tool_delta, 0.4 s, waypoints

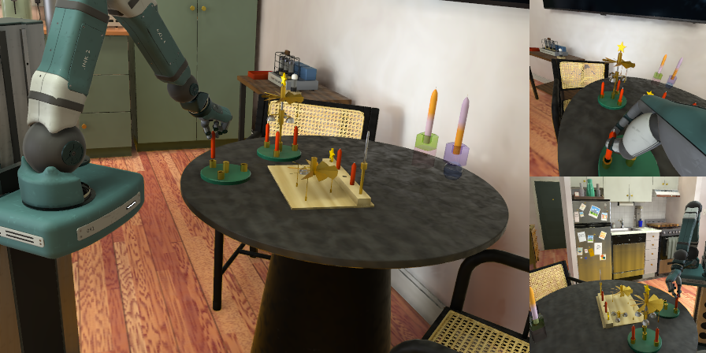R -124 434 1442, -17 86 49, 92 -4 39, 1, tips 15 36 124, 16 58 125, 6 46 63. Base. Camera 1296, 2 36 93, 100 -5 0

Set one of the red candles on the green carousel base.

R500498502499499501499t501511496i502490496m500500500 B501500500
